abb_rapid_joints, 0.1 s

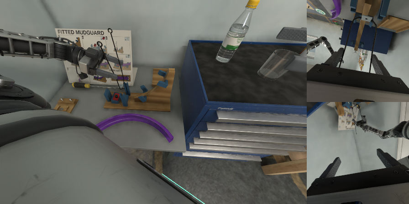R joints 42 32 -14 109 -63 73 -39, 406 -70 1163, -5 100 -7, -100 -5 -2, 110. L joints 35 105 -67 103 2 58 64, 354 367 980, 43 -84 -35, 89 45 0, 83. Torso joints 396. Base. Head 31 53. Camera 103 39 1261, 52 32 -80, 52 -85 0
T_ROB_R: MoveAbsJ [42.3,31.6,-13.9,109.3,-62.8,73.4,-38.8], vmax, fine, tool0;
T_ROB_R: g_MoveTo 110.0;
T_ROB_L: MoveAbsJ [35.0,105.5,-66.8,102.9,1.7,58.3,63.9], vmax, fine, tool0;
T_ROB_L: g_MoveTo 83.3;
Set_torso [396.4];
Set_base [0.0,0.0,0.0];
Set_head [31.5,52.9];

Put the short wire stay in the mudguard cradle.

T_ROB_L: MoveAbsJ [34.8,104.7,-67.2,102.5,1.6,58.0,63.2], vmax, fine, tool0;
T_ROB_L: g_MoveTo 73.3;
